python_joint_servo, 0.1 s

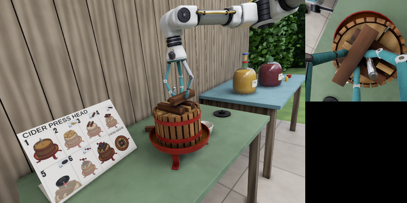R joints 68 56 -71 105 82 -95 66, 551 -308 288, -5 3 -100, 94 -33 -6, 34, tips 0 -25 200, 19 13 200, -19 12 199. Torso joints 479. Base. Camera 313 338 493, 49 -82 -30, -87 -47 -14
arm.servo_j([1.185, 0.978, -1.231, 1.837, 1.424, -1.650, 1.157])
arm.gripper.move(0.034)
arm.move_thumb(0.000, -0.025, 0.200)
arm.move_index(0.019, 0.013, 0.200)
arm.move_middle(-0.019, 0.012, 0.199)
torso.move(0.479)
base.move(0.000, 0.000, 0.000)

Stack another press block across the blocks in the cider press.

arm.servo_j([1.180, 0.972, -1.230, 1.830, 1.413, -1.638, 1.168])
arm.gripper.move(0.019)
arm.move_thumb(0.000, -0.006, 0.195)
arm.move_index(0.011, -0.001, 0.196)
arm.move_middle(-0.014, 0.000, 0.196)
